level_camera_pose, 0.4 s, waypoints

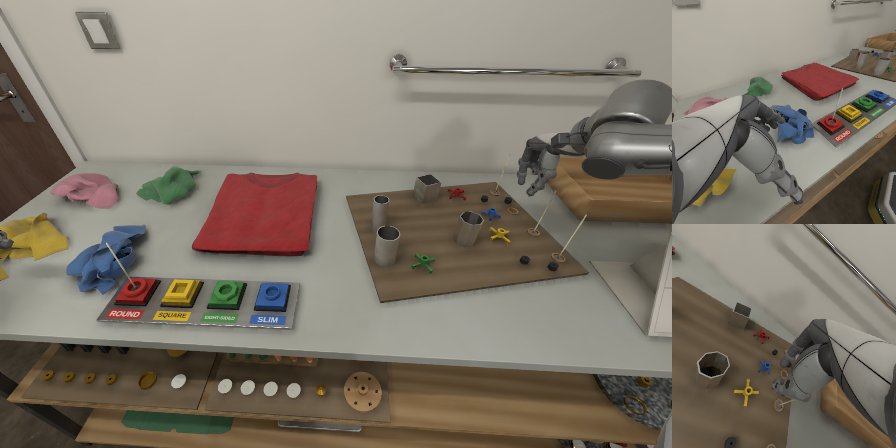R 418 371 578, -1 100 5, -5 -5 100, 11, tips 15 32 134, 16 70 136, 7 47 80, -10 43 71. L -623 390 355, 48 87 -14, -30 0 -96, 104, tips 9 10 133, 25 -112 135, 7 -113 135, -11 -113 131. Base. Head -15 40. Camera 537, 0 64 77, 100 0 0
R604593395499600505495495600011t500500500i500500500m500500500r500500500 L344597339548587486470500404104t500500500i500500500m500500500r500500500 B500500500 E500500

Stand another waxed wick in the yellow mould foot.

R626593399500600506496494600012
